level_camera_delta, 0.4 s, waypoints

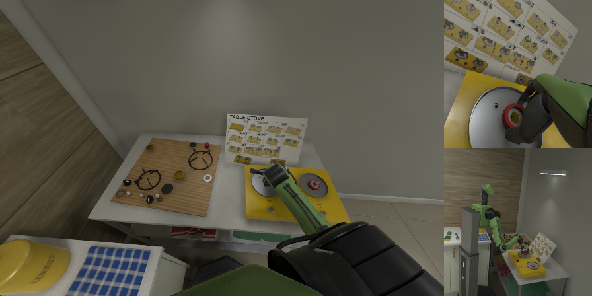R 227 644 371, 0 100 0, 50 0 87, 30, tips 15 15 124, 15 76 125, 6 45 63, -10 43 56. Base. Head -18 48. Camera 1585, 0 74 67, 100 0 0

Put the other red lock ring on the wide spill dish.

R500507500500498500487t500499500i500501500m500500500r500500500
